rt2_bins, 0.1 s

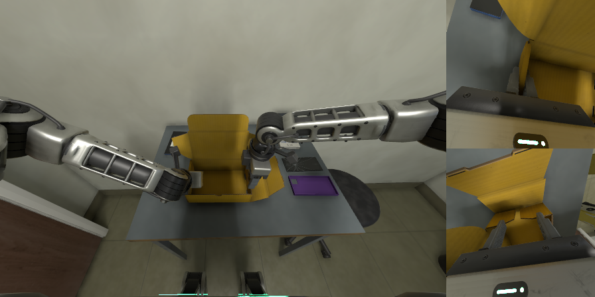R 386 -92 877, 1 8 -100, -100 2 -1, 64. L 410 119 837, 60 1 -80, 0 -100 -1, 9. Base. Head 0 48. Camera 116 0 1312, 67 0 -74, 0 -100 0

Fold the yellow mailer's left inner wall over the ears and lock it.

0 128 128 128 128 128 128 105 128 128 123 126 128 128 255 128 128 128 128 128
